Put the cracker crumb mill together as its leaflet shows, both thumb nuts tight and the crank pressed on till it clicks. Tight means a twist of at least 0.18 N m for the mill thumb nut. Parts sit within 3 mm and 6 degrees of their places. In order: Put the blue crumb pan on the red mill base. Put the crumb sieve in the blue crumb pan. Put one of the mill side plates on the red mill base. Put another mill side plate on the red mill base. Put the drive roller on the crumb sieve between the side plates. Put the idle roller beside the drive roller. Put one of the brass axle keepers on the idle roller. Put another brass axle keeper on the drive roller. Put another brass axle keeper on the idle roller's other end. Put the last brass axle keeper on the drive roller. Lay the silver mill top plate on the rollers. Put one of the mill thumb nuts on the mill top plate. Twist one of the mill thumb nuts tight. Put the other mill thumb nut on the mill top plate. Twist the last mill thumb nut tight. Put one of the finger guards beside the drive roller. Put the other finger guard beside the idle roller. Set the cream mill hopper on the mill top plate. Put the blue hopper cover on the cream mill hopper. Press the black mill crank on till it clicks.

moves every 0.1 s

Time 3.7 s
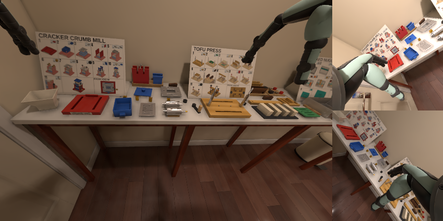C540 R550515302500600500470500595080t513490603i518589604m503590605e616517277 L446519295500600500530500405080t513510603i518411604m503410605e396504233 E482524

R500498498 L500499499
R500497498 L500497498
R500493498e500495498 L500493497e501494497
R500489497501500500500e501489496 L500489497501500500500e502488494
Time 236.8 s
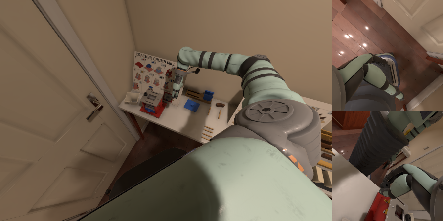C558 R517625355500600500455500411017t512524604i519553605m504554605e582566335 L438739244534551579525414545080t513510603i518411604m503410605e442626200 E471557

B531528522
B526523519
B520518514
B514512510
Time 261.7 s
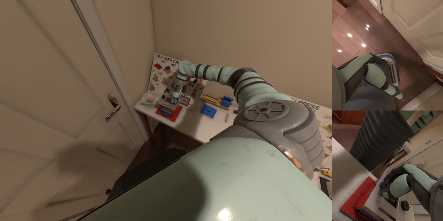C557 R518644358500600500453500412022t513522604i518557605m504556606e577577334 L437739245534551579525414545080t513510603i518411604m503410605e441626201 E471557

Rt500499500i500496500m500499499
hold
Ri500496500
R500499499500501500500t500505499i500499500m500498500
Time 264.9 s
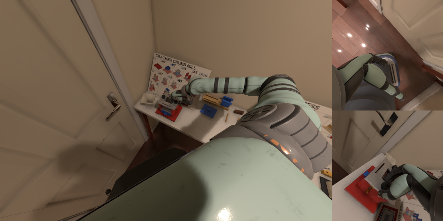C557 R517644358502600499407502537028t513519604i518560605m503560605e599572322 L437738245534551579525414544080t513510603i518411604m503410605e440626201 E471557

R501497502500456501500
R500497501499454501500
R499497499499453501500
R499498499499452500500
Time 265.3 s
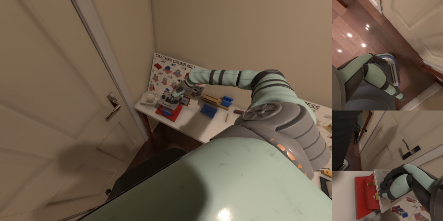C557 R518644358501600501405501470028t513519604i518560605m503560605e592574327 L437738245534551579525414544080t513510603i518411604m503410605e440626200 E471557

R498498499499452500500t500503500i500498500m500497500
R498498499500453500500t500505500i500495500m500495500
R499498500500456500500m500495500
R499498499500473499500t500499500i500495500m500494500
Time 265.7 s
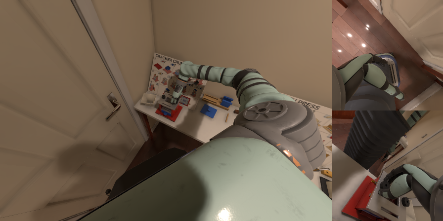C557 R518644358500600501447500415021t513522605i518557605m503556606e578578333 L437738245534551579525414545080t513510603i518411604m503410605e440626200 E471557

R499497499500491499500i500497500m500494500
Ri501500500m500494500
Rt500503499i500497499m500499499
Rt500510498i500494498m500497498
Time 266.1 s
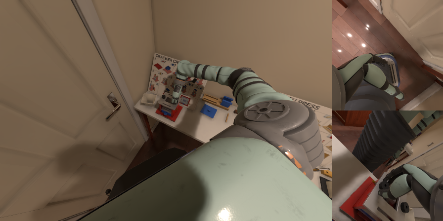C557 R518644358500600501454501411021t513520604i518556606m503552606e576577334 L437738245534551579525414544080t513510603i518411604m503410605e441626201 E471557

R501499499500503500500t501516496i499490497m500496497
R500499499500522500500t501511498i499492498
R500499498500543500500
R500498498500552500500t502512497i500492498m501495498
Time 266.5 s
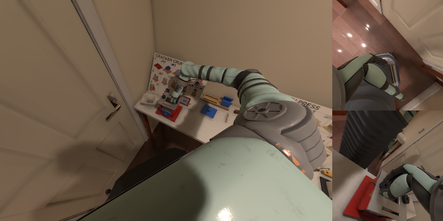C557 R518644358501600500427501431017t512523604i517554605m503552605e584577331 L437738245534551579525414545080t513510603i518411604m503410605e441626200 E471557

R500498499500554500500t502514496i500491497
R500499499501554500500t503516495i500490497e532484484
R500499499501553500500t503515496m500494498
R500499498500549501500
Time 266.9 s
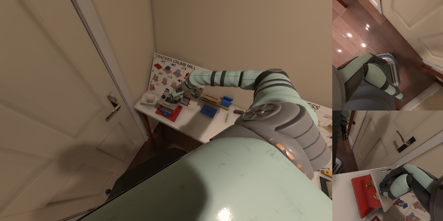C557 R517644359503600500400503506017t512524604i518554605m504553605e596571325 L437738245534551579525414544080t513510603i518411604m503410605e440626201 E471557

R499499497500544502500t503514496e514509484
R498499497500545501500e510537474
R499499498501550501500
R499499499502554500500t506515496
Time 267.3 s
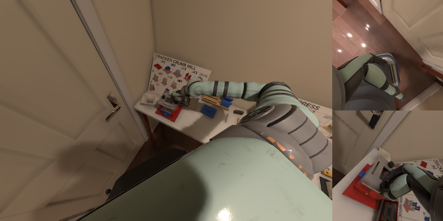C557 R517645358501600498429502570017t510523604i518554605m503553605e600582316 L437739245534551579525414545080t513510603i518411604m503410605e440626201 E471557

R499499500502555500500
R498498500501555500500
R498499500501555499500
R498499499501542499500
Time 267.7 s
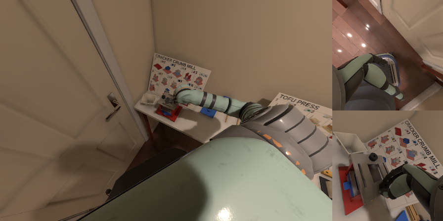C557 R517644359499600498504502600017t512523604i518554605m503552605e586603310 L437739245534551579525414544080t513510603i518411604m503410605e440626202 E471557

R499498499501519499500
R499498499501505499500
hold
Rt504514496m500496498
